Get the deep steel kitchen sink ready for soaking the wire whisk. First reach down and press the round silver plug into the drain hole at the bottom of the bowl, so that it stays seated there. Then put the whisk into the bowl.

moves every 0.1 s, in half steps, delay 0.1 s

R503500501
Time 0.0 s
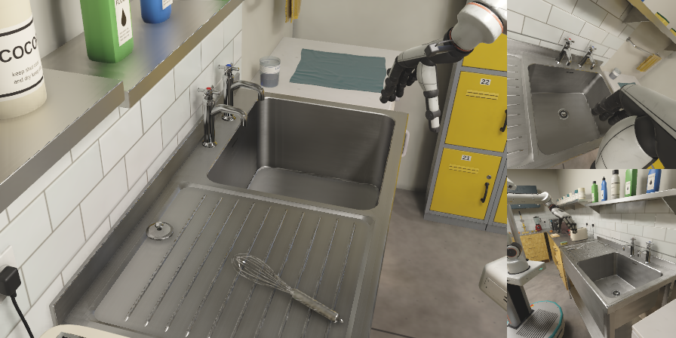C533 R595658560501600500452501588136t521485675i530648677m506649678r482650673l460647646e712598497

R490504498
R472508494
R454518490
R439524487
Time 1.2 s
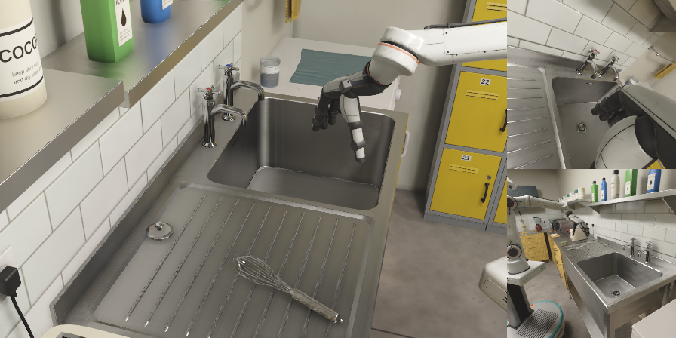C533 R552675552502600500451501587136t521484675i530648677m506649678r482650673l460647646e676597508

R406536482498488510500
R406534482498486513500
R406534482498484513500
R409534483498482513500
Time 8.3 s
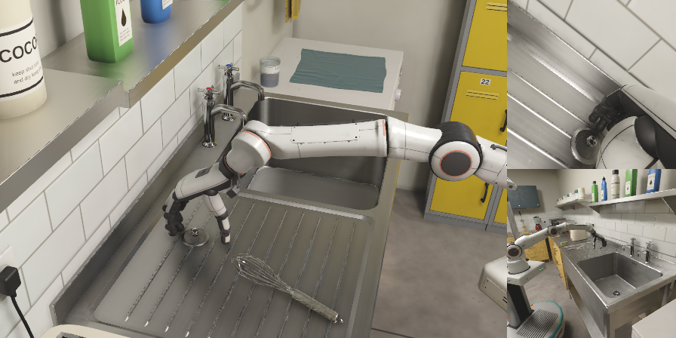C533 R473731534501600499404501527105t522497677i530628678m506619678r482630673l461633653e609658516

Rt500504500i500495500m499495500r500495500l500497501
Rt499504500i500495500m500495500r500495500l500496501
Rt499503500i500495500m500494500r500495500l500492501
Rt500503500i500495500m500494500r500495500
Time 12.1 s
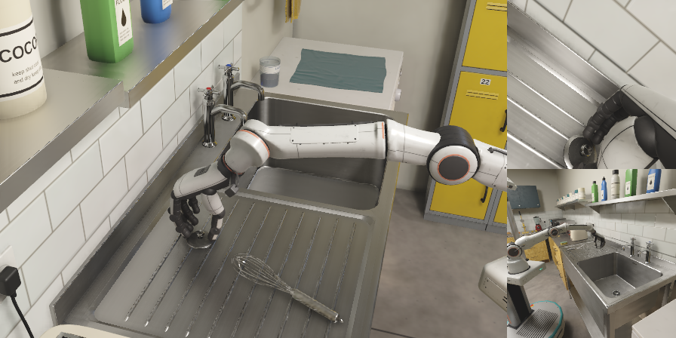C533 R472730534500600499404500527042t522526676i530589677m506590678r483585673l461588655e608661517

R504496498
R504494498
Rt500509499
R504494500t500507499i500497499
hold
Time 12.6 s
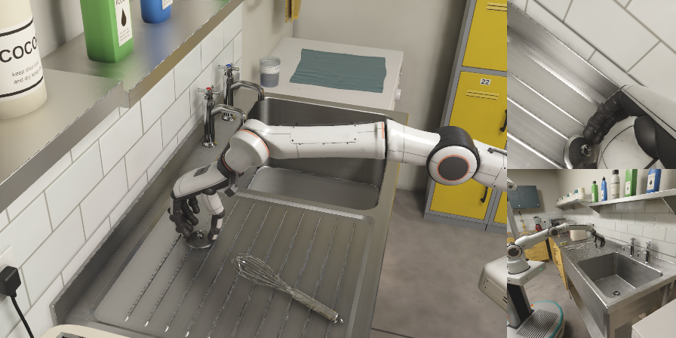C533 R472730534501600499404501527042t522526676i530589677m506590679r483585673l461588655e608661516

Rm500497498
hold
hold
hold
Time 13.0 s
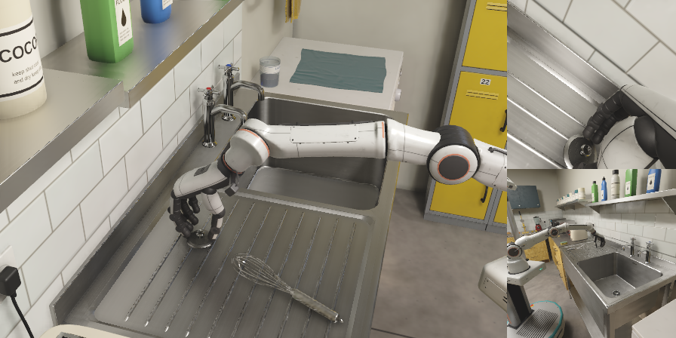C533 R472730534501600499404501527042t522526676i530589677m506590678r483585673l461588655e608661517

hold
R504496498
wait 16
R506496499i500499499m500498499r499502500l500501500
Rt500505500i500505501m500504500r499509500l500508500
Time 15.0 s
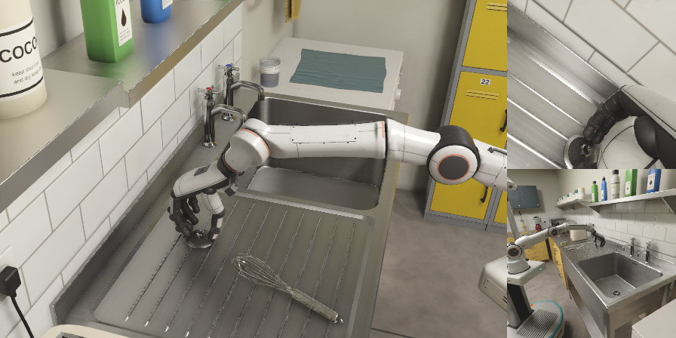C533 R472729534500600499404501527042t522526676i530589677m506590678r483585673l461588655e608661516

R508496498t499504500i500511501m500510500r500513500l500513500
R508498498i500512501m500511500r500513500l501514500
R508498498m500508500r500511500l500511500
R508498498i500504500
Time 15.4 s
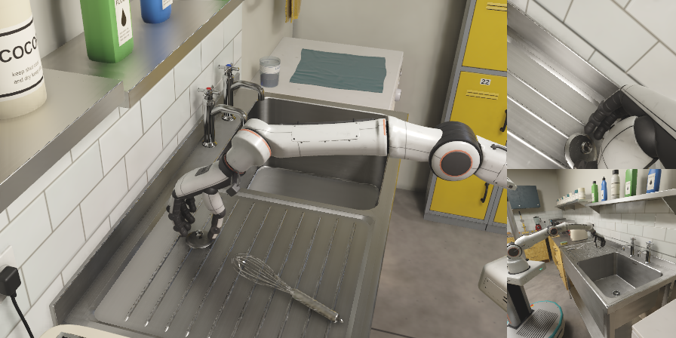C533 R473729534500600499404501527050t521530676i530601678m506601678r482599673l461602655e609658516

R508496498l500503500
R508498498
R506496499
hold
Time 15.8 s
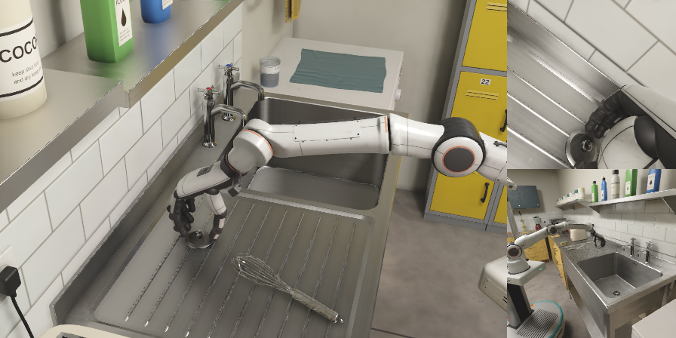C533 R474729534500600499404501527052t521530676i530603678m506603678r482604673l461607655e609656516

R504494498
hold
hold
R504496500
hold
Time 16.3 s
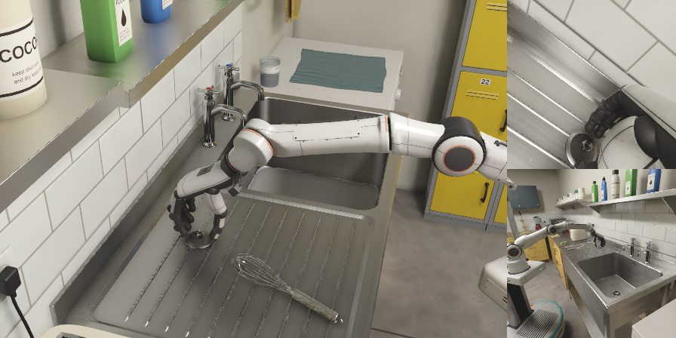C533 R474729534501600499404501527052t521530676i530603678m506603678r482604673l461607655e610655516

hold
R503498496t500503500i500496500m500497500r500497500l500498500
R502498495t500505500i500494500m500495500r500495500l500496500
R502496492i500494500m500495500r500495500
R502496495t500504500i500494500m500495500r500495500l500496500
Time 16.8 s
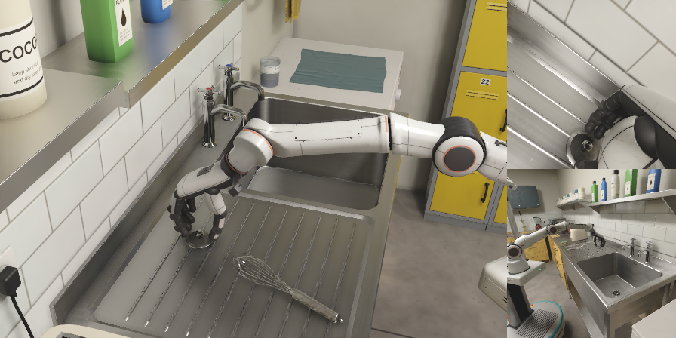C533 R474729533501600499404501527044t521534676i530598678m506599678r482600673l461604655e610655516

R503496496t500503500i500494500m500495500r500495500l500495500
R504498498t500503500i500494500m500495500r500495500l500495500
Rt500504500i500494500m500495500r500495500l500495500
Rt500504500i500494500m500495500r500495500l500495500
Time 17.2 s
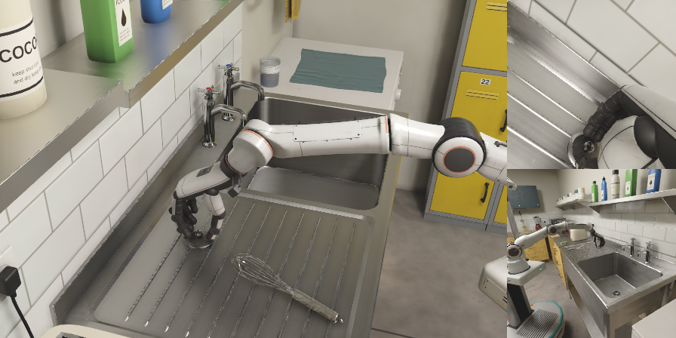C533 R474729532501600499404501527035t521537676i530592678m506594678r482595673l461599655e610655516

Rt500504500i500494500m500495500r500495500l500495500
Rt500504500i500494500m500495500r500495500l500494500
Rt500504500i500494500m500495500r500495500l500494500
Rt500504500i500493500m500495500r500495500l500494500
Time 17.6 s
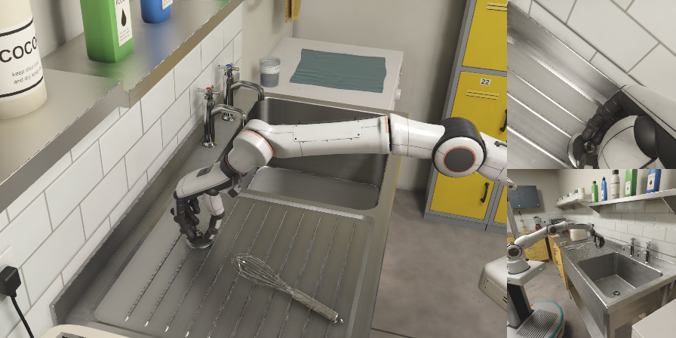C533 R474729532500600499404501527023t522542677i530584678m506588678r482589673l461592655e609655516

Rt500505500i500493500m500495500r500495500l500494500
Rt500505500i500493499m500495500r500495500l500494500
Rt500499500i500498499m500495500r500495500l501494500
Rt500499500m500494500r500495500l501494500
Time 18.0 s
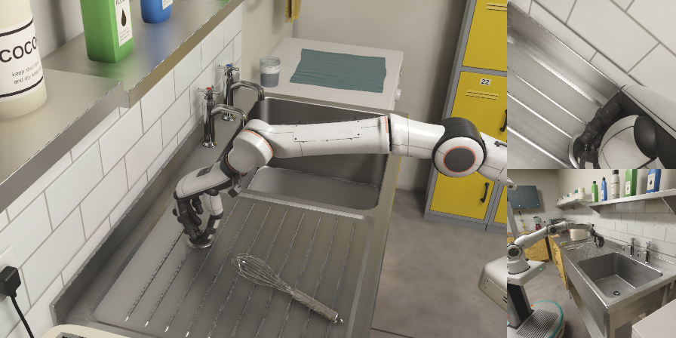C533 R474729532500600499404501527013t521545677i530578679m506581678r482582673l460584655e610655516

Rt500507498i499496499m500499499r500492500l500493500
Rt501513497i499494499
Rt501514497
Rt501511498i500493498m500498499
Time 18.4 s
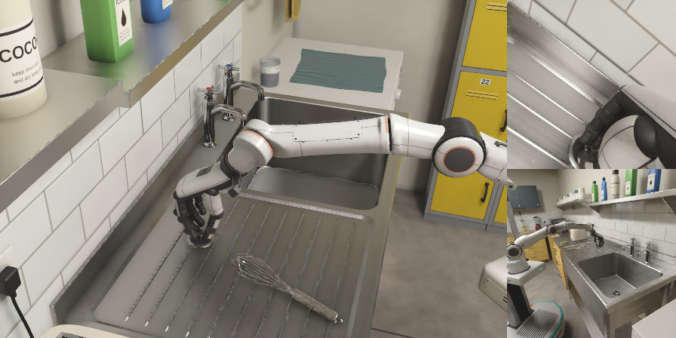C533 R474729532500600499404501527011t522547676i530576679m506581678r482573673l460576655e610655516

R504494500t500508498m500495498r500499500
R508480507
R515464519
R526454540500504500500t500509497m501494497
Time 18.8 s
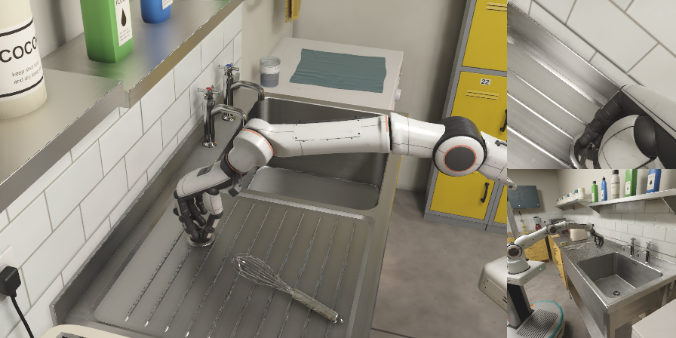C533 R474728533501600499404501527008t522548677i530574678m505582679r482572673l460575655e610654516

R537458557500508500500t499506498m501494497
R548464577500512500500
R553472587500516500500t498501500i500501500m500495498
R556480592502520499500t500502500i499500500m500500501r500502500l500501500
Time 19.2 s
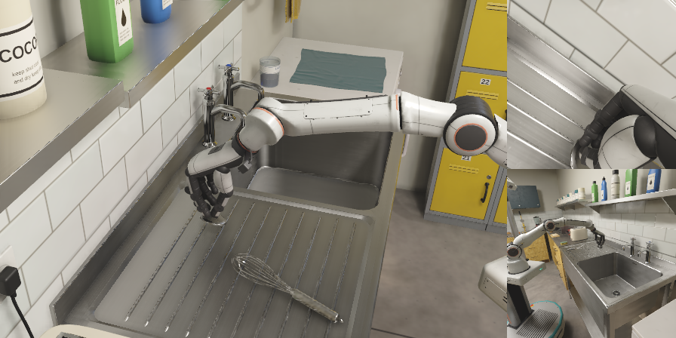C533 R481719545500600499405500532000t522553675i530570677m506577676r482572673l460575655e616643520

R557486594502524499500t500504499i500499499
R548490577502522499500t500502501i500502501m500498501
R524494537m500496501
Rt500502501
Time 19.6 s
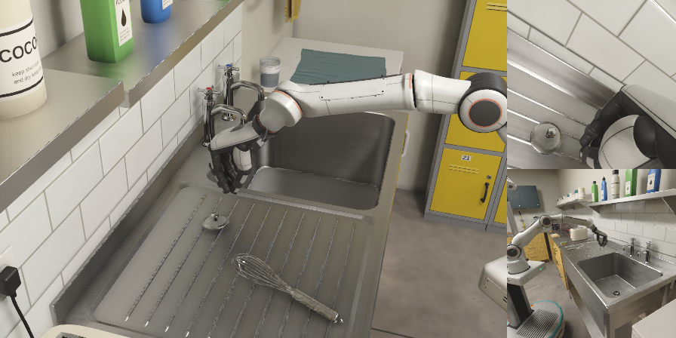C533 R492716564499600499412500547000t521554675i530572677m506577677r482574673l460576655e623634525

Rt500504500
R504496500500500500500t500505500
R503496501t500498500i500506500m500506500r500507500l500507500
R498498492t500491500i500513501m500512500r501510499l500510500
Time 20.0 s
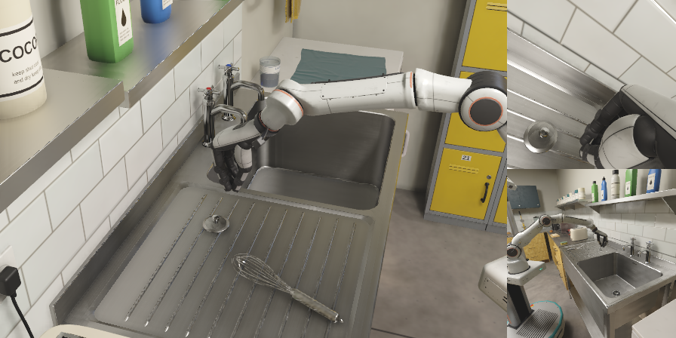C533 R493716565500600500412500548000t521556677i530574678m506573678r482574673l460576655e623634525

R491500480t500485500i500514500m500514499r501514500l500514500
R488500473t500484500i500516500m500516500r500511500l498516500
R487500471r500512501l501511500
R485502467l501507500
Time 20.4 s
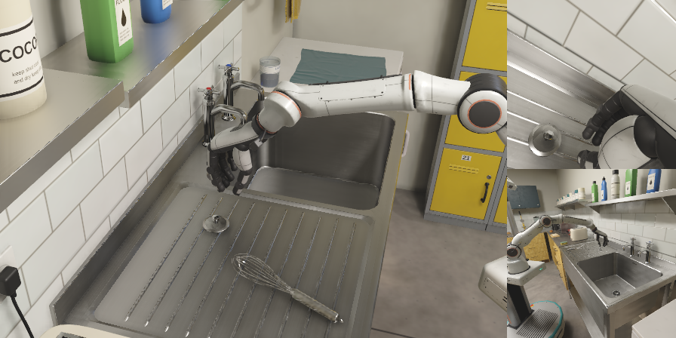C533 R491716562500600500412500548025t521543677i530589678m506589677r483588672l460592656e622635524

R483502464
R483504464
R484508466
R485514467
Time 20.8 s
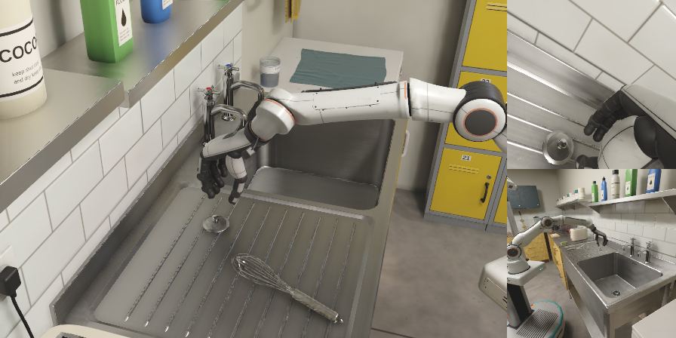C533 R486718555500600500412500548036t521538676i530595678m506595678r483596673l461599655e619638521

R488522473
R490528478
R494528485
R498528492
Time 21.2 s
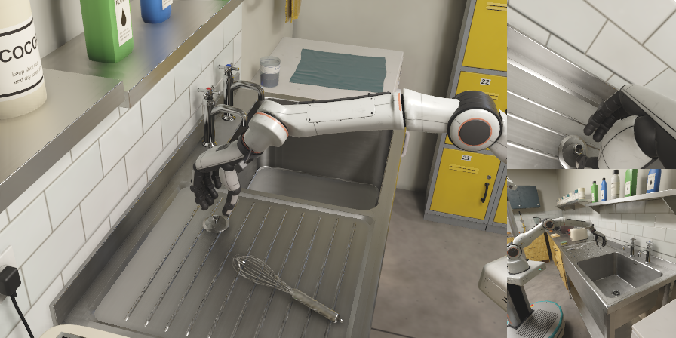C533 R483723549500600500412500548036t521538676i530595678m506595678r483596673l461599655e616642519

R500524496
R501518497
R504512498
R504504500
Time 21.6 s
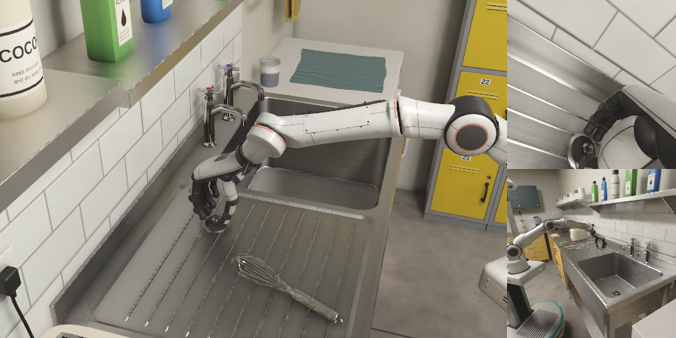C533 R482728548500600500412500548036t521538676i530595678m506595678r483596673l461599655e615645519

hold
hold
Rt500504500i500495500m500496500r500495500l500496500
R502496499t500505500i500494500m500495500r500494500l500494500
Rt500505500i500494500m500495500r500494500
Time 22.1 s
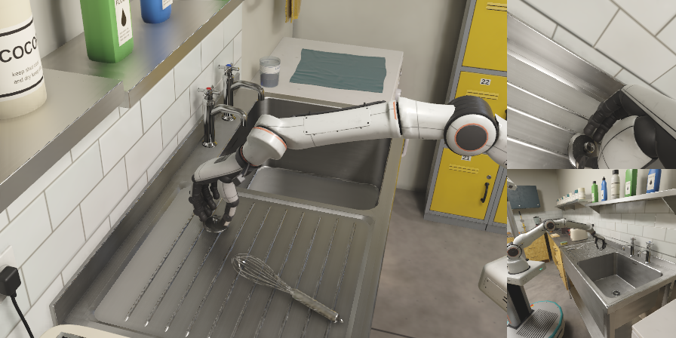C533 R482729548500600500412500548035t521538677i530594678m506594678r483595673l461598656e615645519

Rt500504500i500494500m500495500r500494499l500494499
Rt500504500i500494500m500495500r500494500l500494500
Rt500504500i500494500m500495500r500494500l500494500
Rt500504500i500494500m500495500r500495500l500495500
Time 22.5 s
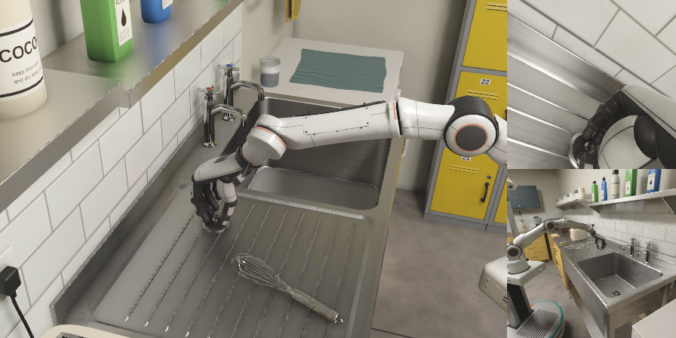C533 R482729548500600500412500548020t522544677i530585678m506587678r483585673l461589655e615645519

Rt500504500i500494500m500495500r500494500l500494500
Rt500502500i500493500m500495500r500495500l500494500
Rt499500500i500499499m500494500r500495500l500494500
R504498500t500505499i500496498m500499499r500495500l501495500
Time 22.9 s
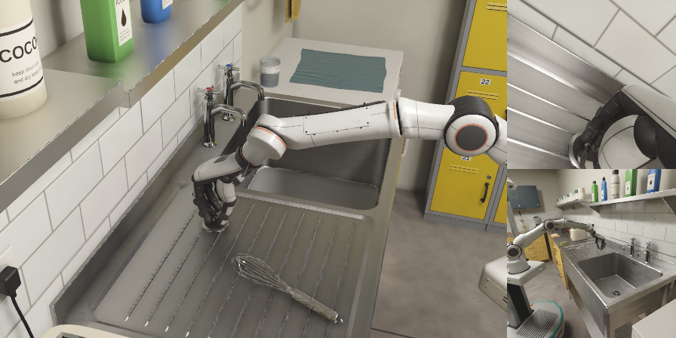C533 R482729548500600500412500548013t522546677i530580679m506582678r483579673l460582655e615645519

Rt501511497i500495498m500499499
Rt501512497
Rm500498498
Ri499495498m500496498l500499500
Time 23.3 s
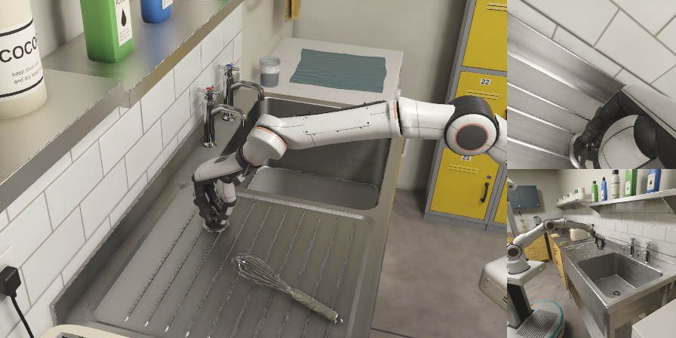C533 R482729548500600500412500548011t522548677i530578678m506582678r483574673l461577655e615644519

hold
R503494501t500509497
R508480507t500510497
R515462519i500494498m501495498
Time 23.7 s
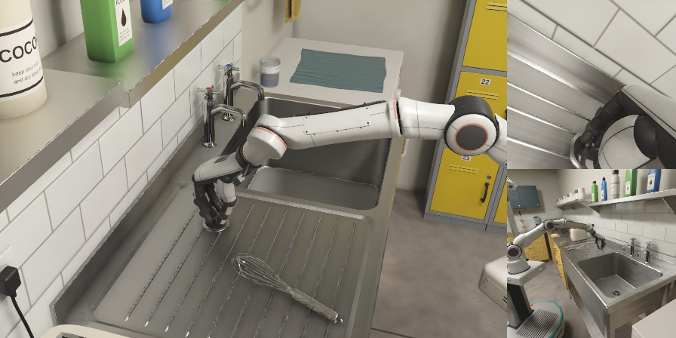C533 R482729548500600500412500548010t522549676i530578678m505582678r483574673l461576655e615644519

R525452539500504500500t500510497
R535454556500508500500t500511497
R545464571500512500500i499494498
R553470587500516500500
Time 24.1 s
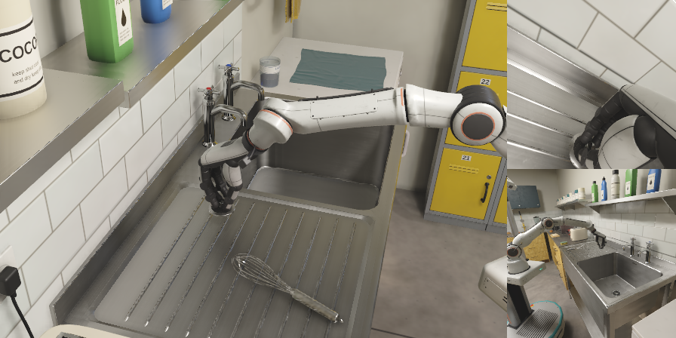C533 R487721556500600500414500550010t522549676i531578678m506582678r483574673l461576655e619638521

R556478592500520500500
R557484594502524499500
R557490594501524497500t501512497m500494498
R558494596499526498500
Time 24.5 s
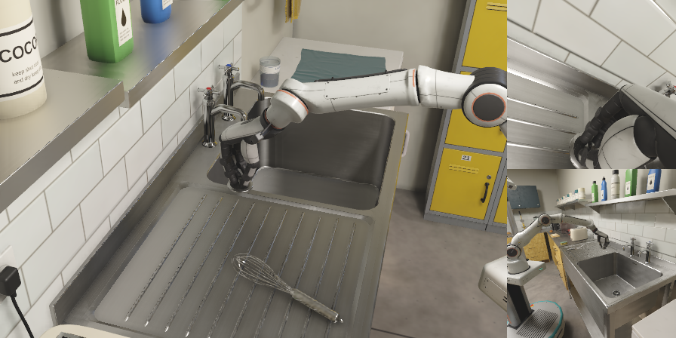C533 R498716575499600500422499563010t522549676i530578678m506582678r483574673l461576655e625631527

R558498596500528500500
R556502592502528499500i499493498
R556510592502528499500
R556520592502526499500
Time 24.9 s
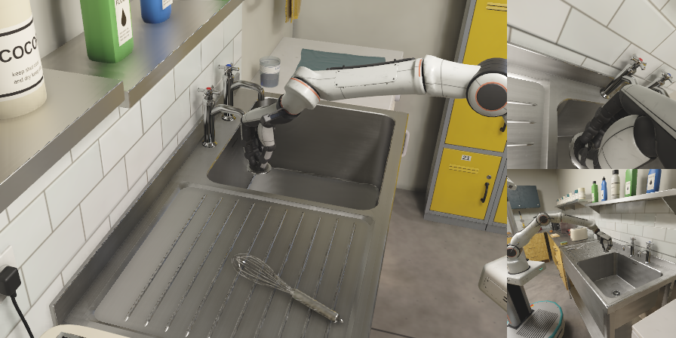C533 R511716596499600499436500577009t522549676i530578678m505582679r483574673l461576655e629629533

R555532591502526499500
R552540588502526499500
R549552583502526499500
R546560578502524499500
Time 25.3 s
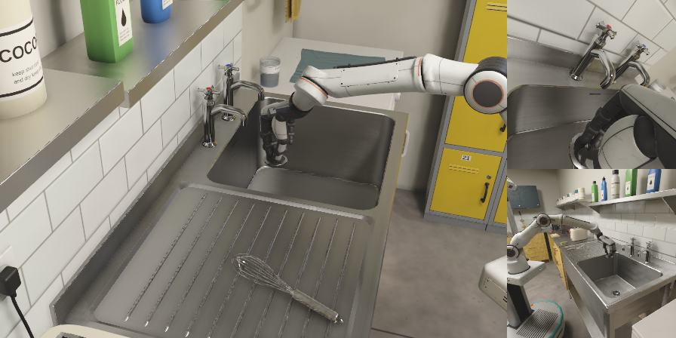C533 R522723616499600499453500588009t522549677i530578678m505582678r483574673l461576655e630632540

R543574568502522499500
R537582562502520499500
R531588554503514501500
R527592547503510501500
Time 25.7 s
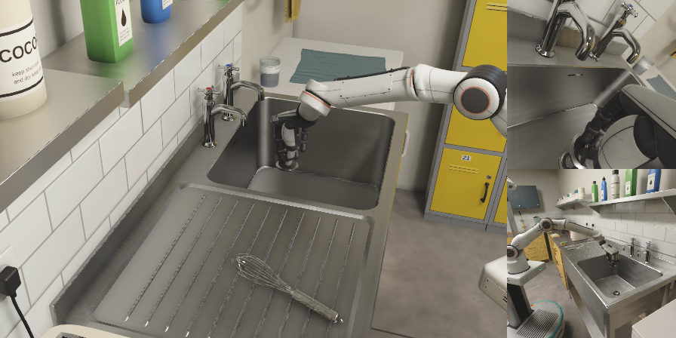C533 R532739632500600499469501595009t522549677i530578678m505582678r483574673l461576655e629641548

R525598539
R522600536
R522602536
R520602533
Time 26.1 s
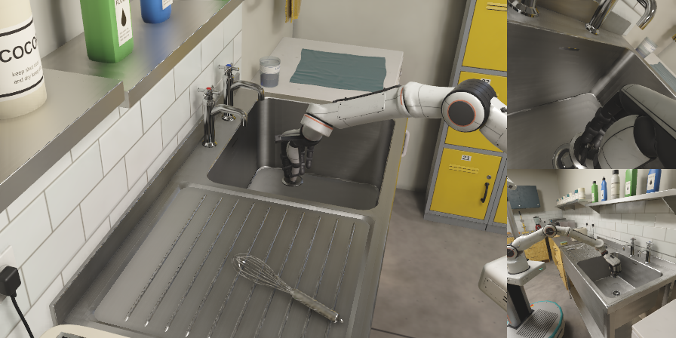C533 R537760641500600499473501596009t522549677i530578678m505582679r483574673l461576655e627652554

R518600529t500512497m501493497
R515596524
R509584518
R507572512
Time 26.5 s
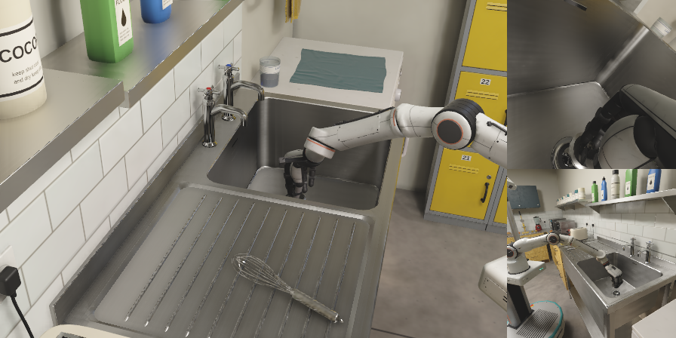C533 R541782648500600499473501596009t522549677i530578678m506582678r483574673l461576655e626668560

R503552505
R502538499
R499518498
hold
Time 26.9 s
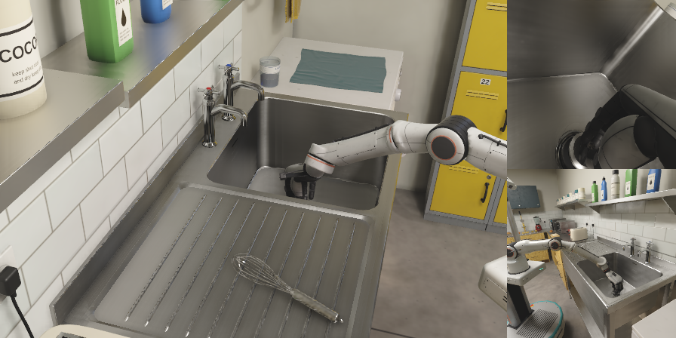C533 R542795650500600500473500596009t522549677i530577678m506582678r483574673l461576655e625678562

hold
hold
hold
hold
R502500499
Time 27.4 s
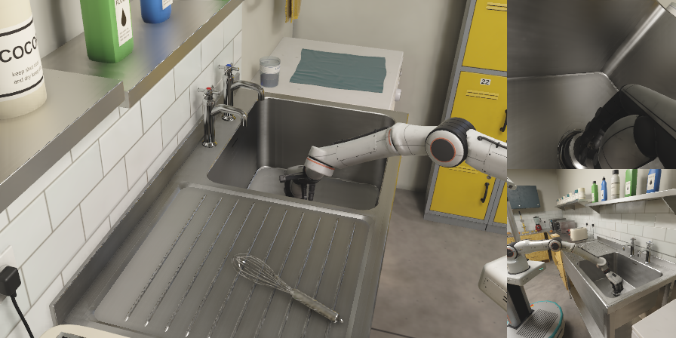C533 R542796650500600500473500596009t522549677i530577678m506582678r483574673l461576655e625679562

R501504497
R501506497
R500506500
R500508500
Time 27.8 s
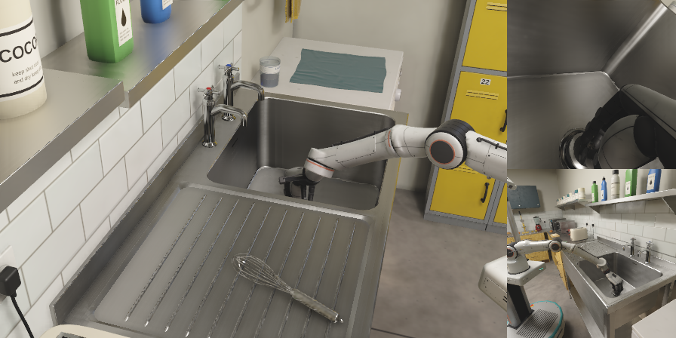C533 R541797650500600500473500596009t522549677i530577678m506582678r483574673l461576655e625680562

R502510499
R504510498
R504510498
R504514498t500512496i500495498
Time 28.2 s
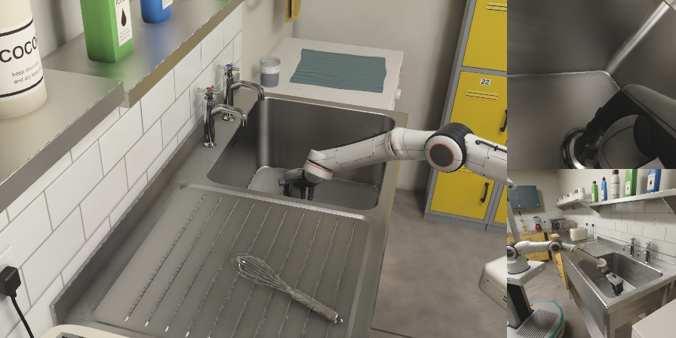C533 R541799650500600500473500596009t522549677i530577678m506582678r483574673l461576655e625683562

R504520498
R504524498
R505528497t501513496i499494498m500496498
R505534497
